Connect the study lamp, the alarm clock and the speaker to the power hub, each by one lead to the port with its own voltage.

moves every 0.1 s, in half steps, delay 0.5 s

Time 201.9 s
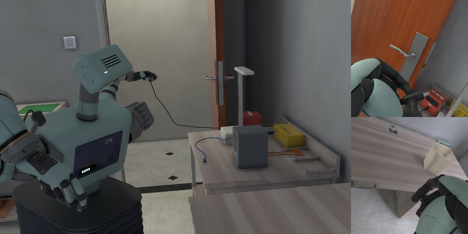C515 R446576392505596527586510449037t513505595i512573596m505537562e357558406 L470565677583534457452506412002t513472590i515453592m505463553e410601622

L571530439505508513500
L583532456505508513500t502488494e522510522
L590532468504508511500e536502537
L593534477503506512500e542500543
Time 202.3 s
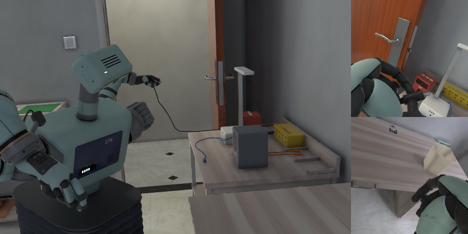C515 R446576392505596527586510449037t513505595i512573596m505537562e357558406 L475569655578544455448505415002t513472590i517454592m505463553e403607613

L593538480501502513500e547500544
L593540480494492513500e546490542
L592540478489484513500e542484540
L588542480488480514500e546476542
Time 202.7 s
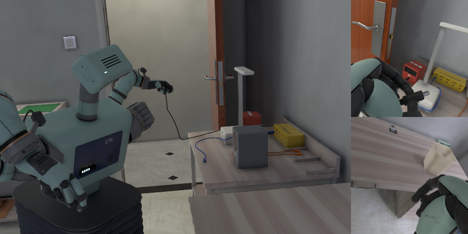C515 R446576392505596527586510449037t513505595i512573596m505537562e357558406 L489576641570553453443503418001t513472590i515454592m505463553e405610614

L590544479487480513500e560476543
L588544480487480513500e568476544
L587548481487480513500e577476540
L588546483488480514500e583474539
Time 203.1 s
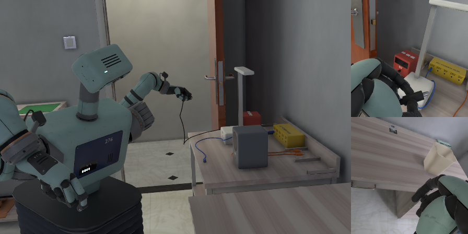C515 R446576392505596527586510449037t513505595i512573596m505537562e357558407 L510585636564559452442496418001t512472590i515454592m505463553e415609623

L589546482488480514500
L589546482487478513500
L589544485487478513500
L590544486488480514500
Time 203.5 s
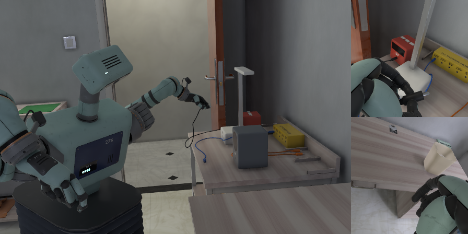C515 R446576392505596527586510449037t513505595i512573596m505537562e357558406 L532596630565562455457480412001t512472590i515454592m505463553e428604633

L590542486488480514500e609478503
L591542488487480513500
L592542490487480513500
L592542490488478514500
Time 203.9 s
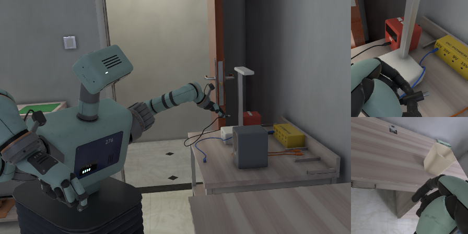C515 R446576392505596527586510449037t513505595i512573596m505537562e357558406 L552607626564564458473467409001t512472590i515454592m505463553e447598640

L589544489488478514500
L587548490487480513500
L584550492487482513500
L574546496491486508500e587474451
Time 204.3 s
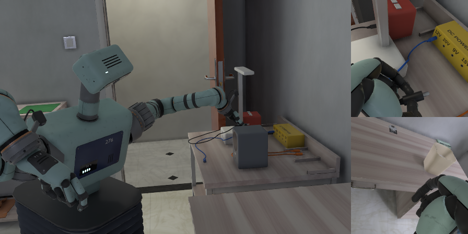C515 R446576392505596527586510449037t513505595i512573596m505537562e357558407 L573618623563566460490455411001t512472590i515454592m505463553e470593641

L564538499498492504500e572480453
L551524504500496500500
L538512505
L518504503
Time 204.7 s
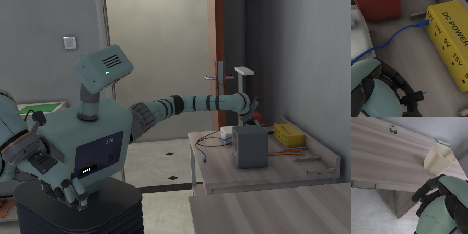C515 R446576392505596527586510449037t513505595i512573596m505537562e356558407 L593629621561569462509446416001t512472590i515454592m505463553e492589634

L504498502
Lt503490495i502509494
Lt503493497i501506496
Lt503495498i501505497
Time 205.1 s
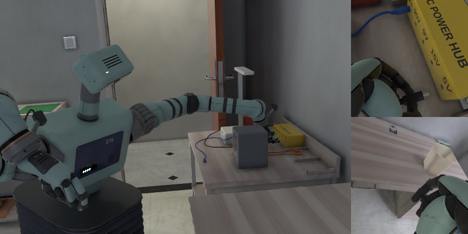C515 R447576392505596527586510449037t513505595i512573596m505537562e356558407 L606637620561570463515444418001t512472590i515454592m505463553e508585624

hold
L497494499
L495492499
L495494499
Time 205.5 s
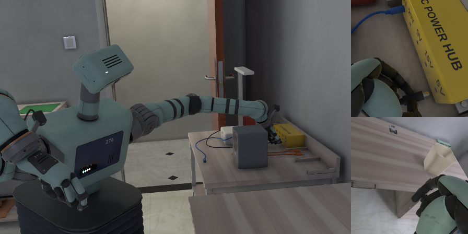C515 R446576392505596527586510449037t513505595i512573596m505537562e356558407 L608638621561570463515444418001t512472590i516454592m505463553e510586622

hold
hold
L504496502501500495500
L508498505501502490500
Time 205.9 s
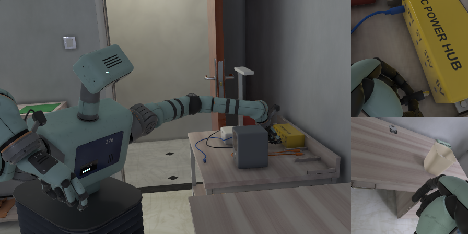C515 R446576392505596527586510449037t513505595i512573596m505537562e356558407 L608638621561570463515444418002t514473590i515453592m505463553e511586622

L508498502499502491500
L507496500
L507496500
L505496501
hold
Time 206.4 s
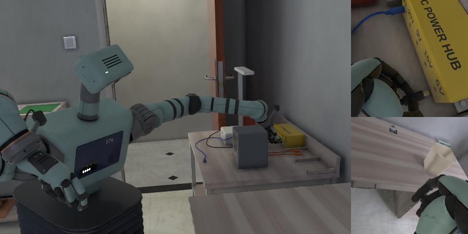C515 R446576392505596527586510449037t513505595i512573596m505537562e356558407 L608638621562569463514444418002t514473590i515453592m505463553e510586622

Lt500493497i501507497
Lt501492496i502508496
Lt501491496i502509495
Lt502490495i502510494
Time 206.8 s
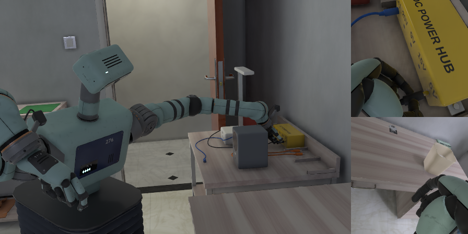C515 R446576392505596527586510449037t513505595i512573596m505537562e356558407 L611638621564567463511444418002t514473590i515453592m505463553e511587622

Lt502489495i501511494
Lt502488494i501512492
L500496500501496502500t503487494i503513492
L504494500500492504500t503486493i503514491
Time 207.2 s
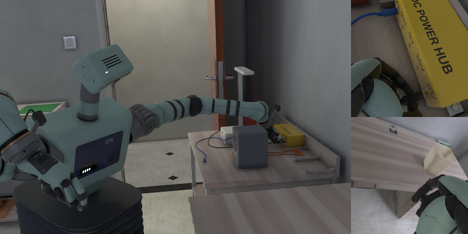C515 R446576392505596527586510449037t513505595i512573596m505537562e356558407 L611638621564567463511444418002t513472590i516453592m505463553e511588621

L506494499499492505500t503485492
L509494499500494504500
L509496499
L509496499t505486493
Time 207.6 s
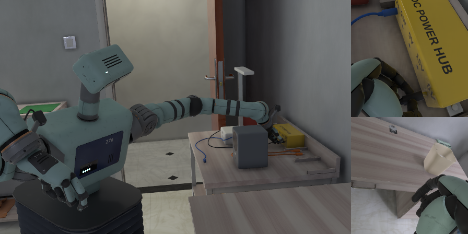C515 R446576392505596527586510449037t513505595i512573596m505537562e356558407 L611638621564567463511444418001t513472590i515453592m505463553e511588621

L507496500
L504496500
L500496500501502497500
L496496500500508496500
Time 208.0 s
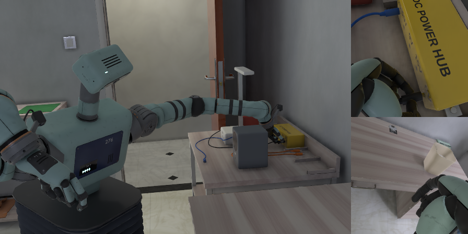C515 R446576392505596527586510449037t513505595i512573596m505537562e356558407 L612638621564569466517444419001t511471590i516453592m505463553e514588619

L496496500500508496500
hold
hold
hold
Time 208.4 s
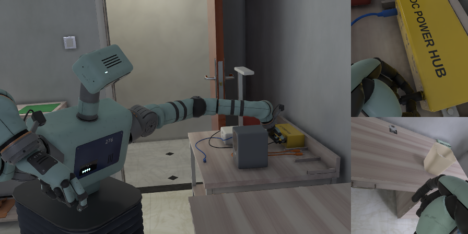C515 R446576392505596527586510449037t513505595i512573596m505537562e356558407 L614638621564569467518445419001t511471590i516453592m505463553e516588617

Lt502491496i502509495
Lt500498499i500502499
L496494500t500501500i500499500
Lt500502500i498499500
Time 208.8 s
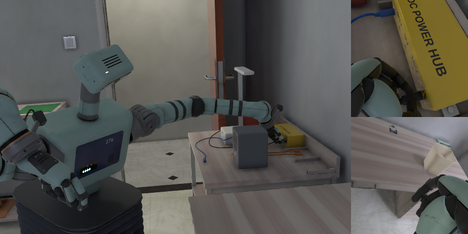C515 R446576392505596527586510449037t513505595i512573596m505537562e356558407 L613638621564568464513444418001t512472590i516453592m505463553e514588619

L497496499t500502500i499498500
Lt500503500i499498500
Lt500507500i498491499m500501503
Lt501507500i498489499m500501506
Lt502504500i499492499m500501507
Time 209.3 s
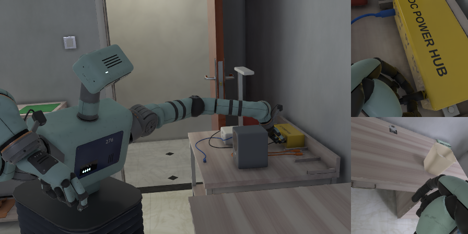C515 R446576392505596527586510449037t513505595i512573596m505537562e356558407 L613638621564568464513444418003t512473590i516452593m505463553e514588619

Lm500500505
Lm500500504
hold
L496492500m500500502
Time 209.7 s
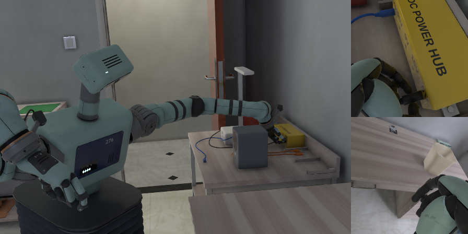C515 R446576392505596527586510449037t513505595i512573596m505537562e356558407 L613638621564568464513444418010t512478590i515446592m505463554e514588619

L488482500m500499502
L478468499
L469454499
L457452495498504501500
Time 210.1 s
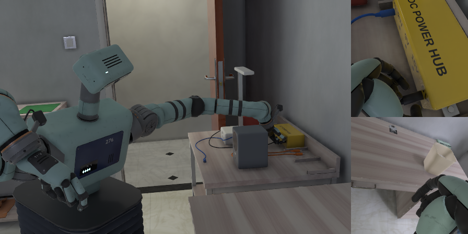C515 R446576392505596527586510449037t513505595i512573596m505537562e356558407 L613638621564568464513444418015t514480590i514441591m505464561e514588619

L439466492497514502500
L426476493495524503500
L423476495494530501500
L423474495494532501500
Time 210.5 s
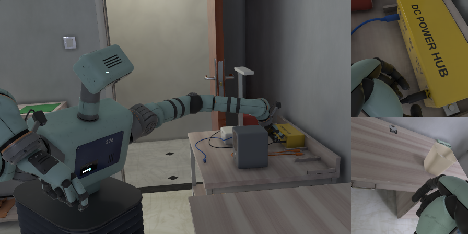C515 R447576392504596527586510449037t513505595i512573596m505537562e356558407 L610633621564568464513444418016t514480590i514441591m505463563e512585621

L424474497493534504500i500501500
L422472498494536506500
L423472499494536506500
L426472500493534504500
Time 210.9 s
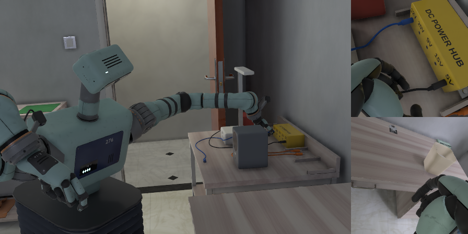C515 R446576392505596527586510449037t513505595i512573596m505537562e356558407 L597627619558568455503443418016t514480590i514441591m505463563e500585630

L426470500493534504500
L423470499494534506500
L425472498495534508500
L426472497495534508500
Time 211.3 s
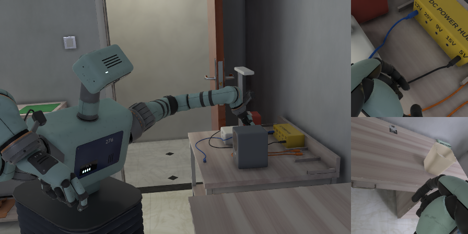C515 R446576392505596527586510449037t513505595i512573596m505537562e356558407 L582622618546567441487440421016t514480590i514441591m505463563e485589637

L432474499494532506500
L439476499496528505500
L451482499498520504500e478500502
L467488499e484504500
